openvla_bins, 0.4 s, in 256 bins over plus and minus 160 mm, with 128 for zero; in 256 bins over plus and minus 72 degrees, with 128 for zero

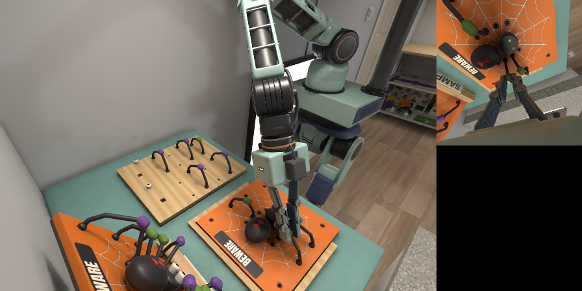R 152 178 496, 18 96 22, 88 -26 40, 14. Camera 486, 2 -82 -57

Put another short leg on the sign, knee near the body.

128 128 128 128 128 128 54
